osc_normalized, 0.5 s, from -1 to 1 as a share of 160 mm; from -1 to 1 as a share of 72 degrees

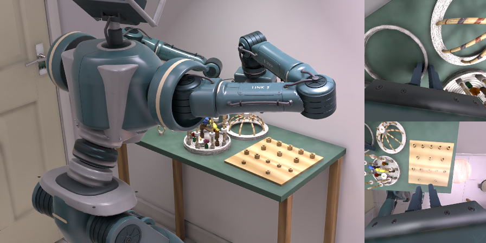R 351 -225 208, 22 6 -97, 26 -97 0, 18. L 510 77 12, 0 0 -100, -61 -79 0, 17. Base. Camera -906 -1119 864, 66 63 -41, 68 -73 -4

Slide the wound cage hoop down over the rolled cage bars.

[0.000, 0.000, 0.000, 0.000, 0.000, 0.000, 0.68, 0.000, 0.000, 0.000, 0.000, 0.000, 0.007, 0.89, 0.000, 0.000, 0.000]
